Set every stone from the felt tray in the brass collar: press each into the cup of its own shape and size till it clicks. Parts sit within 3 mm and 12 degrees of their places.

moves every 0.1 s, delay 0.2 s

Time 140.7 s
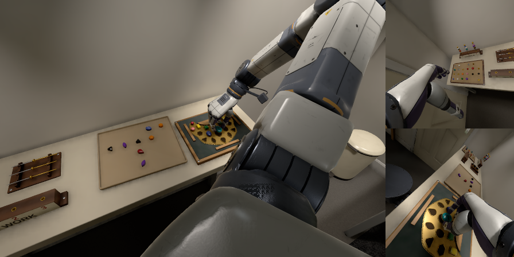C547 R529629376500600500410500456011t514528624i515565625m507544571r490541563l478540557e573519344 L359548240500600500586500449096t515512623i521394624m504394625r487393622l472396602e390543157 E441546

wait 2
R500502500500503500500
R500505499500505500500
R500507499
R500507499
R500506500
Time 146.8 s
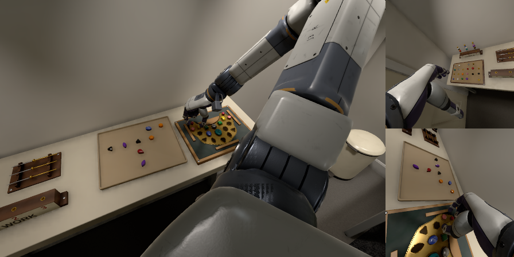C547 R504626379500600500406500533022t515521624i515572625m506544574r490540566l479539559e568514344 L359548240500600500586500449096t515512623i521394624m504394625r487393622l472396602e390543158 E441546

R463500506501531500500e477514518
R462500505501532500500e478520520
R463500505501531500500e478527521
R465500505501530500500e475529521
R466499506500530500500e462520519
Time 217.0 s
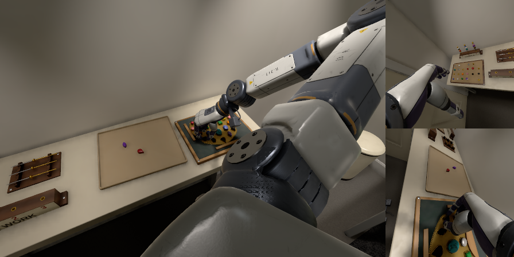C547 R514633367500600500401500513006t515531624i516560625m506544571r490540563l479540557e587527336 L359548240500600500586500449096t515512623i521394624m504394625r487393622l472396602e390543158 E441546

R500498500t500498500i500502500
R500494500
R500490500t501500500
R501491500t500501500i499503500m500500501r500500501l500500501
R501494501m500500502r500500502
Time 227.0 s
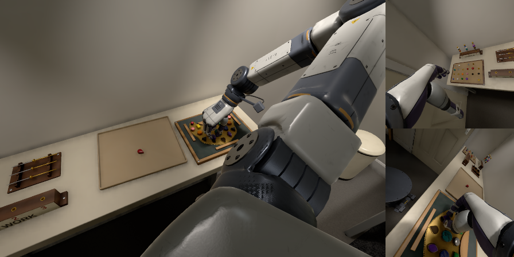C547 R523629365500600500409500458003t515533625i516558625m506544571r490540563l479539557e583523338 L359548240500600500586500449096t515512623i521394624m504394625r487393622l472396602e390544158 E441546

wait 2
R500503500500502500500
R500506500500504500500
R500507500
R500507500
R500506500
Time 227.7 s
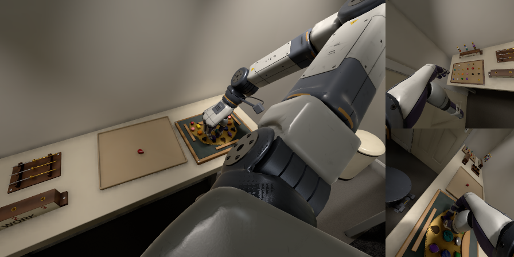C547 R523630365500600500408500460003t515533625i516558625m506544571r490540563l479539557e583524339 L359548240500600500586500449096t515512623i521394624m504394625r487393622l472396602e390544158 E441546

R500505500
R500503500
hold
hold
Rt500501500i500499500
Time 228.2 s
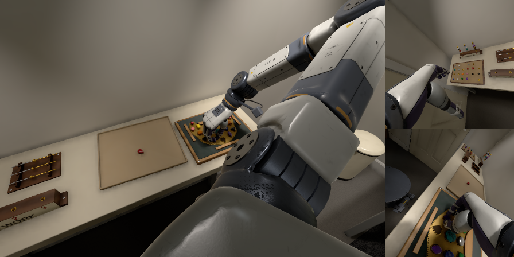C547 R523633365500600500408500461003t515533625i516558625m506544571r490540563l479539557e582525340 L359548240500600500586500449096t515512623i521394624m504394625r487393622l472396602e390544158 E441546

R501500500t501500500i500499500
Rt500498500i500502500
R500498500t500496500i500503500
R500494500
R500490501t500498500
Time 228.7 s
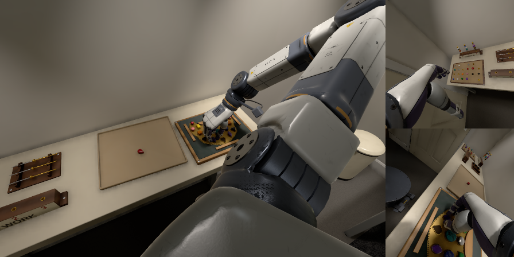C547 R523633365500600500408500461004t515532625i516559626m506544571r490540563l479539557e583525339 L359548240500600500586500449096t515512623i521394624m504394625r487393622l472396602e390544158 E441546

R500491501t500500499i499502500m500500502r500500502l500500501
R499494501t500501500l500500502
Rt500501500r500500502
R500499501m500500501
hold
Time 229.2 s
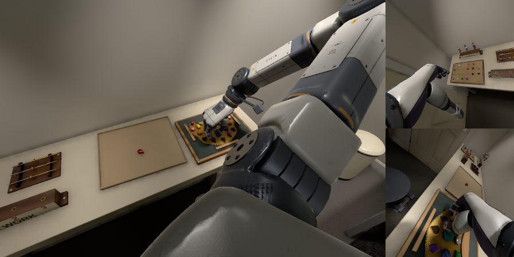C547 R523630366500600500408500461008t515530624i515562625m506544573r490540565l479539558e583523338 L359548240500600500586500449096t515512623i521394624m504394625r487393622l472396602e390544158 E441546

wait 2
Rt500505500i501495500
hold
Rt500505500i501494500
Rt500505500i500494500
Rt500505500i500495500
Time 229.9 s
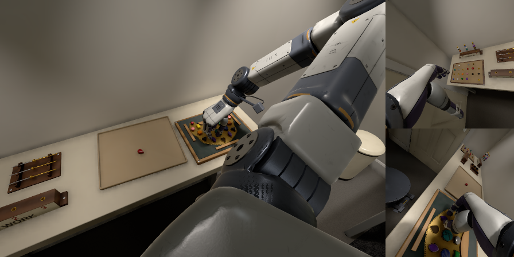C547 R523629366500600500408500461003t515533625i516560626m507544574r490540566l479539559e583523338 L359548240500600500586500449096t515512623i521394624m504394625r487393622l472396602e390544158 E441546

Rt500505500i501494500
Rt500505500
Rt500503499i501496499
R500503500t500509497i501491497m500500498r500500499l500500499
R500509500t500508497m500500497r500500497l501500497
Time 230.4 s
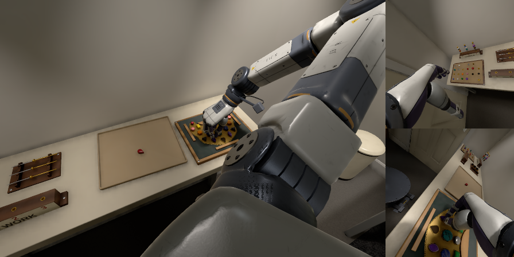C547 R523629366500600500408500461000t515540625i517553626m507544574r490540566l479539559e583523338 L359548240500600500586500449096t515512623i521394624m504394625r487393622l472396602e390544158 E441546

R500513500t500505498i500495498m500500497
R500514500m500500497r500500497
R501515500t501510497i501491497m500500497r500501498l500501498
Rt502515495i503486495m500500497r500500497l500500498
Rt502510497i502491497m500500497r500500497l500500498
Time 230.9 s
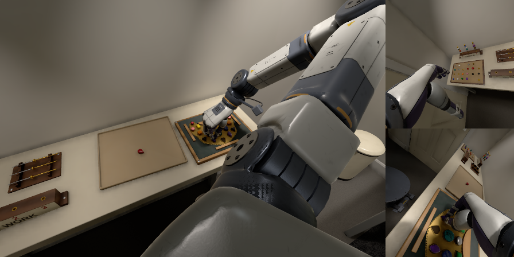C547 R523632366500600500408500461000t514540624i517551625m507544570r490540563l479539557e582525340 L359548240500600500586500449096t515512623i521394624m504394625r487393622l472396602e390544158 E441546

Rt502511497i501491497m500500497r500501498l500501498
Rt500507499i498498499m499500500r499501500l500501500
R502513500m500500502r500500501l500500501
R502505501t501501499i499503500m500500504r500500502
R500497501t501490500i498514502m500500505r500500502l500500502
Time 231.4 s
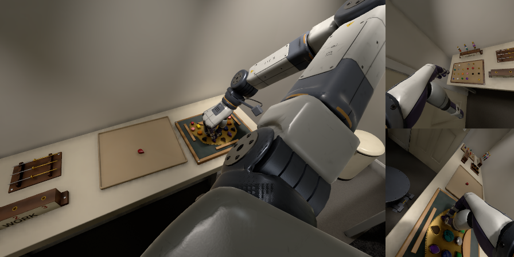C547 R523632367500600501408500461000t515539625i517549625m506544566r490541559l479540554e582525340 L359549240500600500586500449096t515512623i521394624m504394625r487393622l472396602e390544159 E441546

R491491499499497500500t501483500i498520501m500500505r500500502l500500502
R481486497500494500500t500482500i498521500m500500504r500500502
R468487494500489500500i500511499r500500502l500500502e492506510
R457492492500485500500i500504499r500500502
R447497492499482500500r500500502l500500502
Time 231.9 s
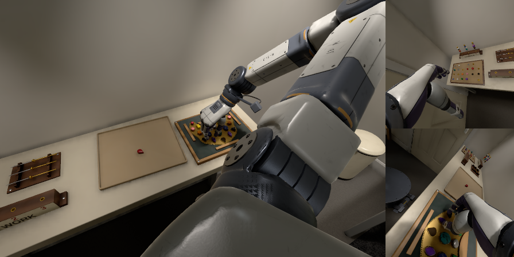C547 R520628365500600500410500457015t515526625i515569626m506544573r490541562l478540557e581523339 L359548240500600500586500449096t515512623i521394624m504394625r487393622l472396602e390544157 E441546

R442500492499480500500r500500502
R438501491500479500500
R437500490500479501500r500499501l501499501
R438499490500479501500
R440500491501480500500e457598515
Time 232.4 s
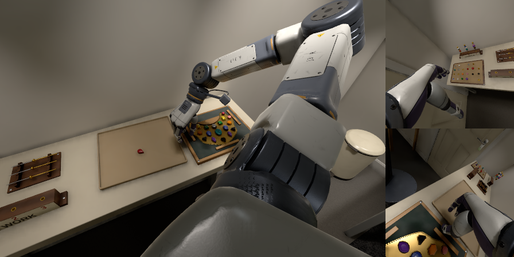C547 R494626361500600499428500431022t515521624i515573625m506544574r490541565l478540559e573538351 L359548240500600500586500449096t515512623i521394624m504394625r487393622l472396602e390543158 E441546

R444504492501482500500e444580510
R449507492501483500500
R459509493500486500500
R469509494500489500500
R479508496501493500500
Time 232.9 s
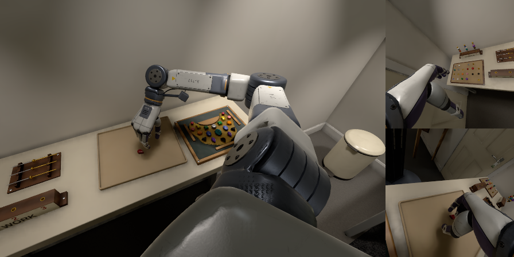C547 R465628357500600500454500411022t515521624i515573625m506544574r490540566l479539560e551579358 L359548240500600500586500449096t515512623i521394624m504394625r487393622l472396602e390544157 E441546

R487507497501495500500
R493505499
R496504500
hold
hold
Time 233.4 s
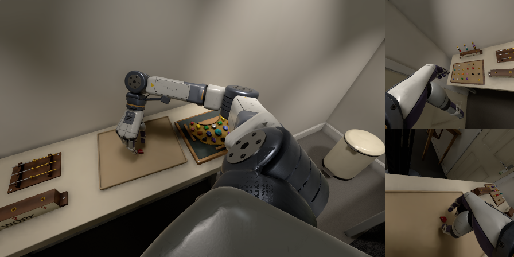C547 R455632355501600500465500406022t515521624i515573625m506544574r490540566l479539560e537587358 L359548240500600500586500449096t515512623i521394624m504394625r487393622l472396602e390544158 E441546

R500500500
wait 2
R500507500t500512500i500489500
R501514500500501500500t500503500i500497500m500500499r500500499l500500499
R501515500t500504500i500496500m500499500r499500500l500501500
R500511500t500505500i500495500m500500501l500500501
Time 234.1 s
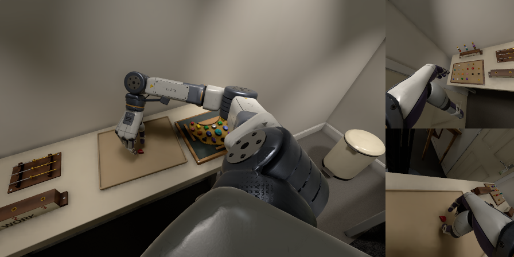C547 R454633355500600500465500406019t515523625i515571626m506544574r490540566l479539560e537587358 L359548240500600500586500449096t515512623i521394624m504394625r487393622l472396602e390544158 E441546

R500506500t500505500i500495500m500500501r500500501l500500501
Rt500505500i500495500
Rt500503499i500496499m500500499r500500499l500500499
Ri500496499m500500498r500500498l500500498
hold
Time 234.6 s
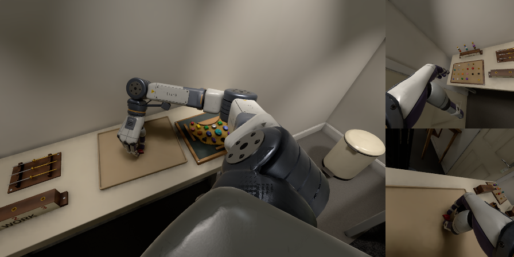C547 R455637355500600500465500406007t515531625i515563626m506544574r490540566l479539560e537589358 L359548240500600500586500449096t515512623i521394624m504394625r487393622l472396602e390544158 E441546

Rt500502500m500500498r500501498l501500498
hold
hold
hold
R500500500
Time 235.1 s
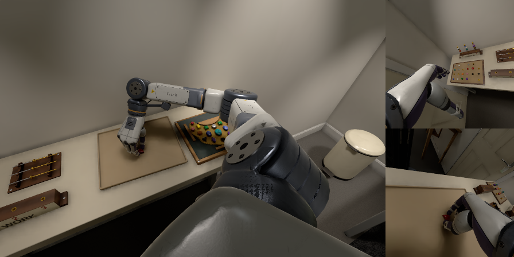C547 R455638355500600500465500407006t515531625i515561625m506544572r490541564l479539558e537589358 L359548240500600500586500449096t515512623i521394624m504394625r487393622l472396602e390544158 E441546

R500497500
R500494500
R500487500
R500483500
R499487500
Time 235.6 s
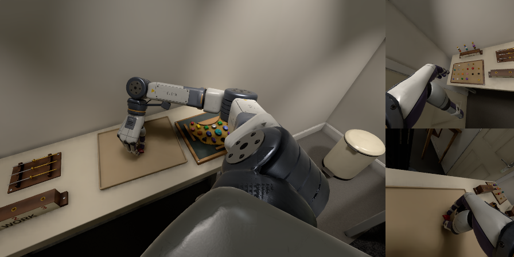C547 R455636355501600500464500407006t515531625i515561625m506544572r490541564l479539557e537588358 L359548240500600500586500449096t515512623i521394624m504394625r487393622l472396602e390544158 E441546

hold
Rt501503499
R500500500
hold
R506496501500502500500
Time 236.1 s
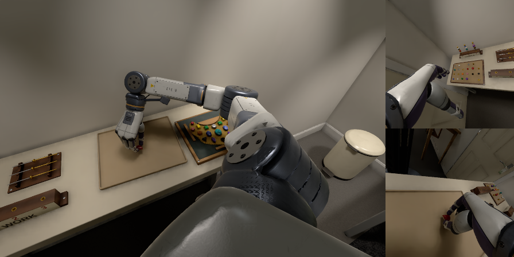C547 R455632355501600500465500407006t515531625i515561625m506544572r490541564l479539557e537587359 L359548240500600500586500449096t515512623i521394624m504394625r487393622l472396602e390544158 E441546

R515491502500504500500
R529487504500508501500m500500499
R542487506499512501500
R553491508499516500500
R559495509499517500500
